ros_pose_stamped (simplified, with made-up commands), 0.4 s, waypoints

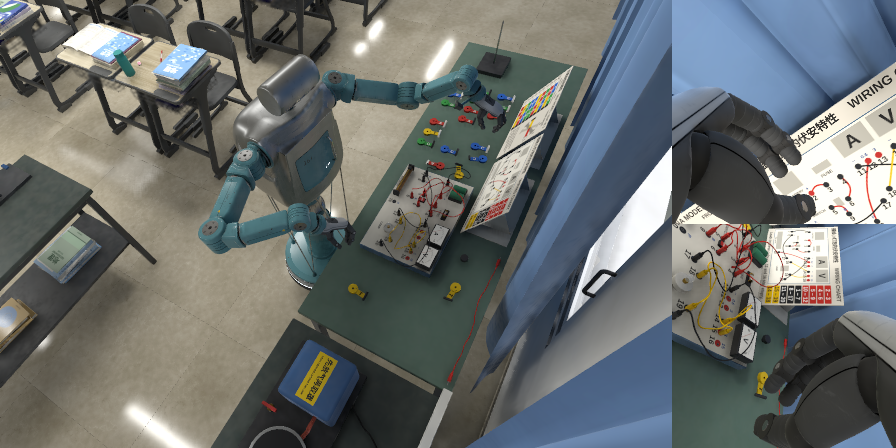R 467 -251 353, 32 -12 -94, 34 94 0, 18, tips 15 30 124, 24 63 126, 6 63 126. L 634 427 402, 5 1 -100, -95 -30 -6, 26, tips 15 -27 124, 24 -67 125, 6 -67 125. Base. Camera 1014 -737 1607, -41 36 -84, 78 62 -12
right_pose: {position: {x: 0.4672, y: -0.2513, z: 0.3526}, orientation: {x: 0.170, y: 0.970, z: -0.031, w: 0.170}}
right_gripper: {position: 0.0180}
right_thumb: {thumb_x: 0.0149, thumb_y: 0.0302, thumb_z: 0.1245}
right_index: {index_x: 0.0235, index_y: 0.0633, index_z: 0.1255}
right_middle: {middle_x: 0.0060, middle_y: 0.0630, middle_z: 0.1256}
left_pose: {position: {x: 0.6336, y: 0.4271, z: 0.4024}, orientation: {x: -0.805, y: 0.593, z: -0.018, w: 0.021}}
left_gripper: {position: 0.0256}
left_thumb: {thumb_x: 0.0148, thumb_y: -0.0268, thumb_z: 0.1240}
left_index: {index_x: 0.0238, index_y: -0.0674, index_z: 0.1248}
left_middle: {middle_x: 0.0064, middle_y: -0.0674, middle_z: 0.1251}
base: {forward: 0.0000, left: 0.0000, turn_left: 0.000}

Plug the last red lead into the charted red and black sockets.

right_pose: {position: {x: 0.4669, y: -0.2522, z: 0.3526}, orientation: {x: 0.170, y: 0.970, z: -0.030, w: 0.170}}
right_gripper: {position: 0.0183}
right_thumb: {thumb_x: 0.0143, thumb_y: 0.0304, thumb_z: 0.1248}
right_index: {index_x: 0.0235, index_y: 0.0633, index_z: 0.1256}
right_middle: {middle_x: 0.0059, middle_y: 0.0630, middle_z: 0.1256}
left_pose: {position: {x: 0.6334, y: 0.4260, z: 0.4031}, orientation: {x: -0.805, y: 0.593, z: -0.018, w: 0.022}}
left_gripper: {position: 0.0258}
left_thumb: {thumb_x: 0.0150, thumb_y: -0.0266, thumb_z: 0.1241}
left_index: {index_x: 0.0237, index_y: -0.0674, index_z: 0.1248}
left_middle: {middle_x: 0.0064, middle_y: -0.0675, middle_z: 0.1251}
base: {forward: 0.0393, left: -0.1123, turn_left: -0.110}
